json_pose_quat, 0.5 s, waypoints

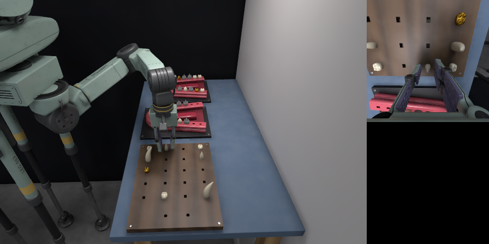R 614 -11 27, 0 0 -100, -98 -18 0, 30. Camera 770 -622 584, -12 80 -59, 99 14 -1
{"arm": {"position": [0.614, -0.011, 0.027], "rotation": [0.000, -0.767, 0.642, -0.002], "gripper": 0.030}}

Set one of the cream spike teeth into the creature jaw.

{"arm": {"position": [0.615, -0.011, 0.020], "rotation": [0.001, -0.767, 0.642, -0.003], "gripper": 0.000}}
